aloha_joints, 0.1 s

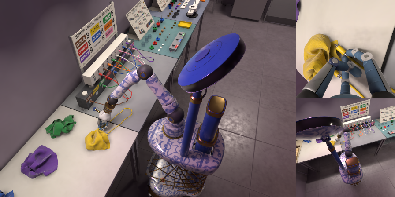R joints 16 38 29 110 40 20 85, 561 180 866, 26 52 -81, -37 -72 -58, 17, tips 0 28 102, 10 5 146, -10 5 146. Torso joints 497. Base. Camera -134 858 2169, 28 -61 -74, -92 -40 -1
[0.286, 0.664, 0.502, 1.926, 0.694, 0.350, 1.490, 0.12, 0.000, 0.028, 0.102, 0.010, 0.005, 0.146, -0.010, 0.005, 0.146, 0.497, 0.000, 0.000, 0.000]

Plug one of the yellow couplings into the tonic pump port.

[0.285, 0.663, 0.502, 1.926, 0.694, 0.351, 1.490, 0.02, 0.000, 0.028, 0.100, 0.002, 0.005, 0.143, -0.003, 0.005, 0.143, 0.497, 0.000, 0.000, 0.000]
